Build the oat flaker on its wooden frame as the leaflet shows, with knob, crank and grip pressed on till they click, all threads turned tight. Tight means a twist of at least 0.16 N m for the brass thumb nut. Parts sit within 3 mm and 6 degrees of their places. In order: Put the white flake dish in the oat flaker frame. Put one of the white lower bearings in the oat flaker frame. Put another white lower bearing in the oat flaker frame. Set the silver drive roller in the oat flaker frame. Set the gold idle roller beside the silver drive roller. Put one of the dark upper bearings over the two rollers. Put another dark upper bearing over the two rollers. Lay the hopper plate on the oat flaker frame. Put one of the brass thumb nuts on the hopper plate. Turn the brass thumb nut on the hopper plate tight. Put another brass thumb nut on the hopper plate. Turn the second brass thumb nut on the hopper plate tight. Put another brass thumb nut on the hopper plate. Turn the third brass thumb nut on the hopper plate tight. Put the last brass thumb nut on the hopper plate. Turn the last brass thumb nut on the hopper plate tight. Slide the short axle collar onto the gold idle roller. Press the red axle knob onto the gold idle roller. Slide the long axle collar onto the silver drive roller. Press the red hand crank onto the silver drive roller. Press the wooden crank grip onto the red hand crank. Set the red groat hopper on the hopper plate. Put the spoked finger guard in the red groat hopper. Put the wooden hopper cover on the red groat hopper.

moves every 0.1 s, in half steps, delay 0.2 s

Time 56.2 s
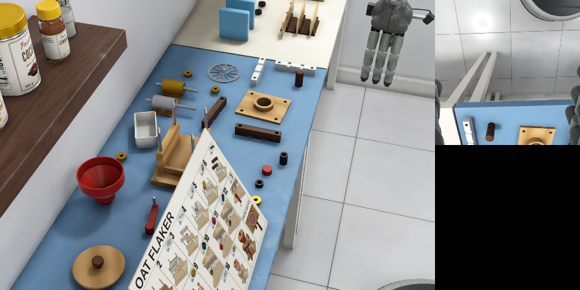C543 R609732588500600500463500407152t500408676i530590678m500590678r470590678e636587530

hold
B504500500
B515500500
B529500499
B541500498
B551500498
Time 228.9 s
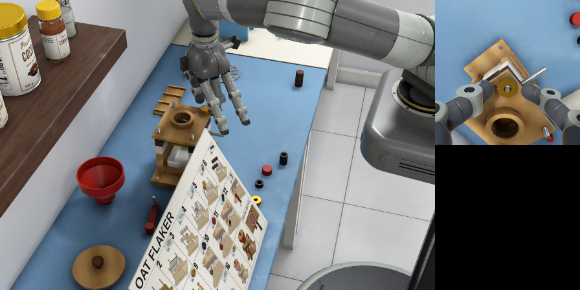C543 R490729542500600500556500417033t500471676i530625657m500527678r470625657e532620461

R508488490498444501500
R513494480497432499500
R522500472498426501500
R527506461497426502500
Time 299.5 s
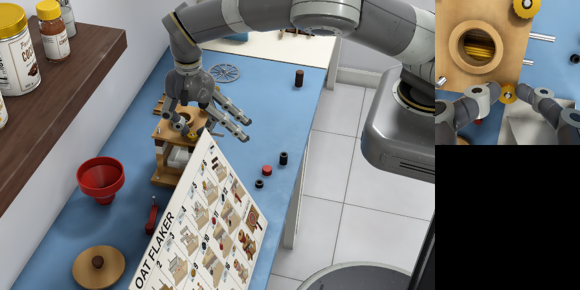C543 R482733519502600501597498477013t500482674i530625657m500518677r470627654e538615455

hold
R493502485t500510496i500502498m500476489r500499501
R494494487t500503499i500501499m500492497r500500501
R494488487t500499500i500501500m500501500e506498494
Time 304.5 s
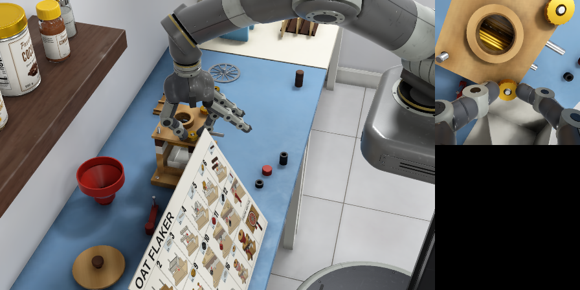C543 R482734517502600500600498509018t500479675i530622660m500520677r470626656e539612458

R500502496
R500502496500502500500
R500502496500518500500
R500502496499534498500
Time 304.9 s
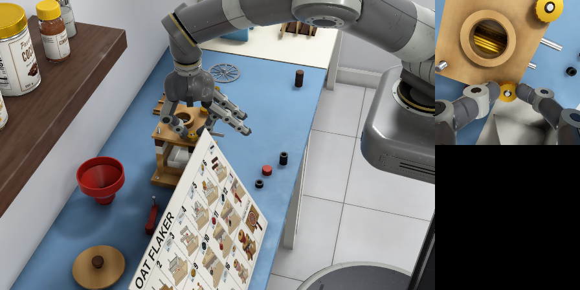C543 R482734518501600501600499505017t500479675i530622660m500520677r470626656e539612457

R500502493499526498500
hold
hold
R499504491497520499500
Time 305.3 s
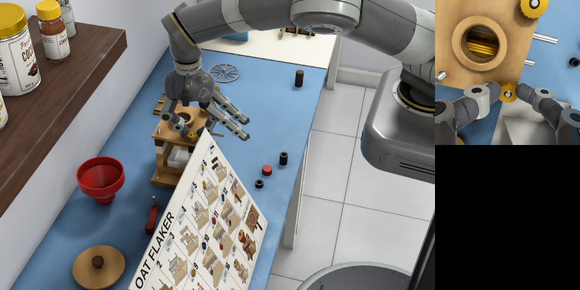C543 R482734518502600501599499489016t500480674i530622660m500520677r470626656e539614455

R499504491497536499500
R498506489499526498500
R492510488499510498500i500505495
hold
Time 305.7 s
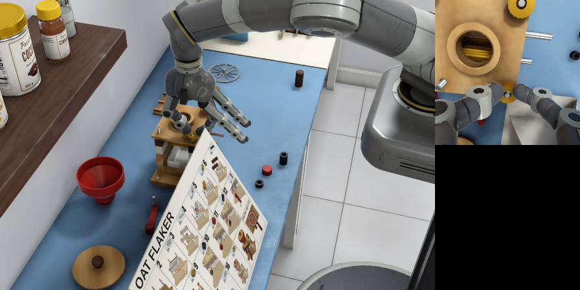C543 R483733518502600500596498472004t500487672i530622660m500514676r470626656e539616454

hold
R494504490t500507497i500502498m500484493
R494496490t500500499i500500501m500499500
R494488490t500498500m500502500
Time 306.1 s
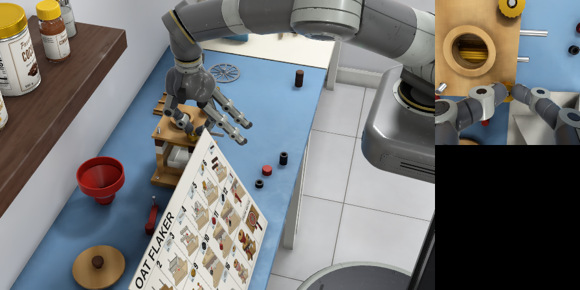C543 R483733518502600500596498472004t500487672i530623659m500514676r470626656e539616454

R495484492t500497500m500503500
R499488498t500495501m500504500
Rt500490502i500501499m500508501
Rt500489503i500502498m500508501r500499501
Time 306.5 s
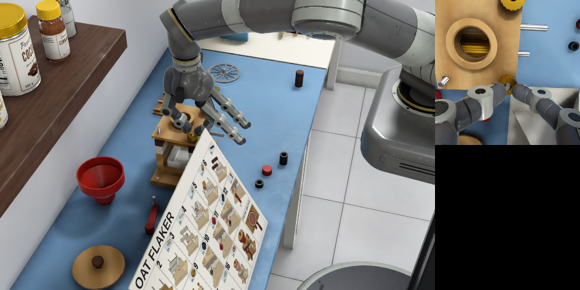C543 R482730517502600500596498471008t500485671i530622659m500516676r470626656e540615454

Rt500490503m500507501
R500500500500494500500t500493502m500504501
R500500500501466502500t500496502i500501499
R500500500501438502500t500497501
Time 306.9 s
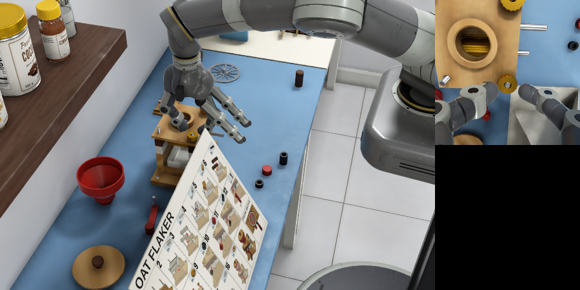C543 R482730517502600499596498472027t500475674i530624658m500525677r470625657e540614454

R500500500500426500500
R501502502500428500500
R500514500500456500500
R500526500500486500500
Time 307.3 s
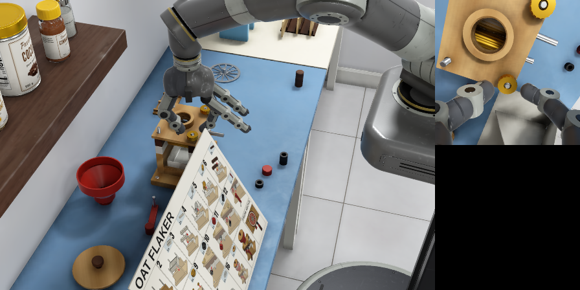C543 R482730517502600501598498518032t500471676i530624657m500526678r470625657e542608460

R500520500
R500508500m500501500
hold
hold
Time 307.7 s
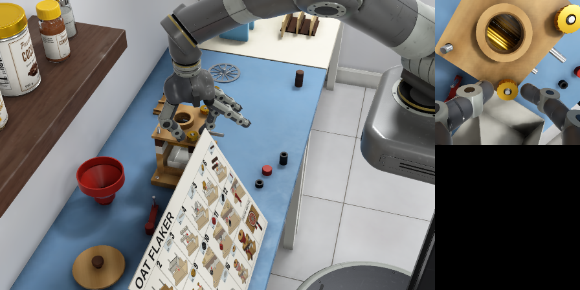C543 R481734517502600501595498530032t500471676i530624657m500526678r470625657e540609461

Rt500504500m500497500
Rm500496500
Rt500504500
Rt500504500m500496500
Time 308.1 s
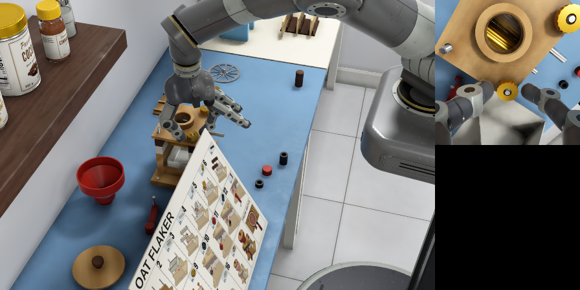C543 R482734517502600501595498530028t500473676i530624657m500525678r470625657e540609461

Rt500504500m500496500
Rt500504500m500496500
Rt500503499m500494498
Rt500512495i500494505m500481492r500496503
Rt500521491i500493506m500468485r500493506
Rt500523490i500492506m500466483r500493506
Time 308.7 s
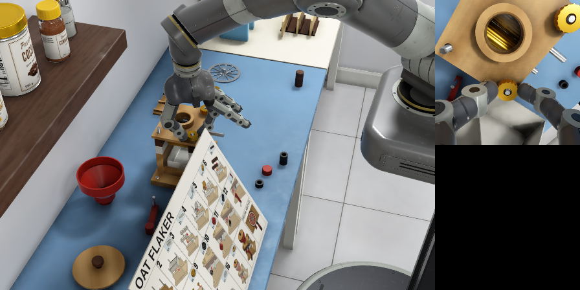C543 R482734517502600501595498530021t500477676i530624657m500521678r470625657e540609461

Rt500523490i500492506m500465483r500492506
Ri500492506r500492506
Ri500492505m500466483r500492506
Ri500492505r500492505
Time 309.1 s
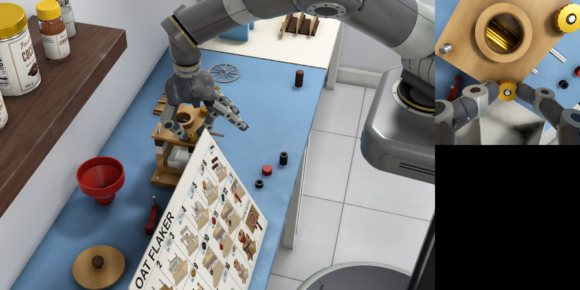C543 R482734517502600501595498530018t500478675i530614665m500520677r470615665e540609461

Ri500492505r500492505
Ri500509494r500508494
Ri500514491r500513490
Ri500513490r500513490
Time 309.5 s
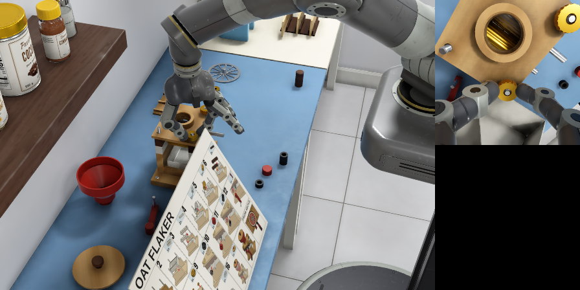C543 R482734517502600501595498530018t500478675i530605671m500520677r470606671e540609461

Ri500511491r500512490
Ri500508493r500507494
Rr500505496
hold
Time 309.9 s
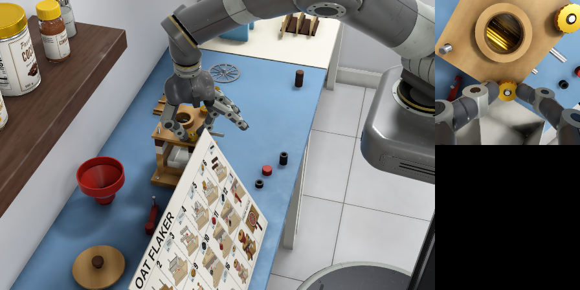C543 R482734517502600501595498530018t500478675i530622659m500520677r470623658e540609461

hold
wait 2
R500498500500526500500
R500498500500550500500
R500498500500538500500
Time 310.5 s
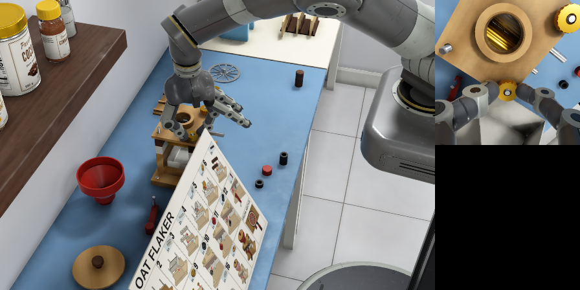C543 R482734517502600501596498527018t500478675i530626656m500520677r470626656e540610460

hold
hold
hold
R501500494500518500500
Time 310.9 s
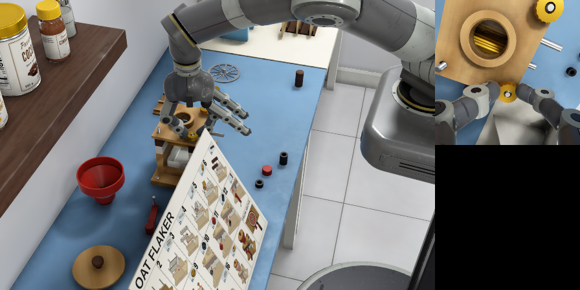C543 R482734518502600501600498506017t500479675i530626656m500520677r470626656e539612458

R501500494498536501500
R500500493497526499500
hold
R499502491500502500500
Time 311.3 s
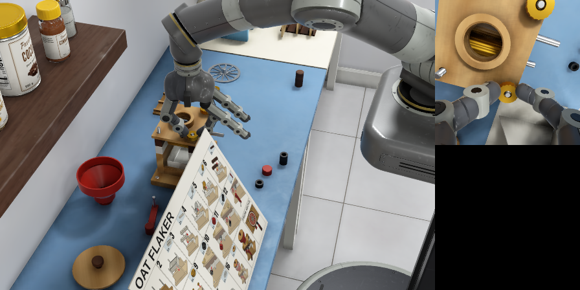C543 R482734518501600500599499490017t500480674i530626656m500520677r470626656e539614456

hold
hold
R499502491499520498500
R499502491499536498500
